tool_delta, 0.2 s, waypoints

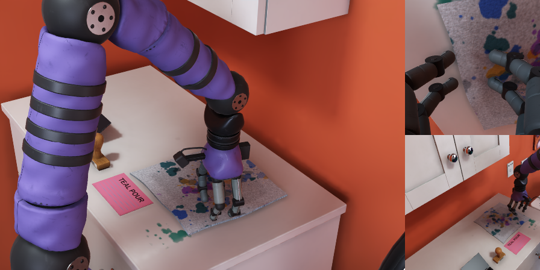R 45 727 945, -2 100 7, -33 -7 94, 37, tips 18 -27 146, 18 27 146, -18 27 146, -18 -27 146. Camera 763, 1 52 86, 100 -2 0

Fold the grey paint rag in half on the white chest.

R503500514500500500501t500501499i500500500m500500500r500500500
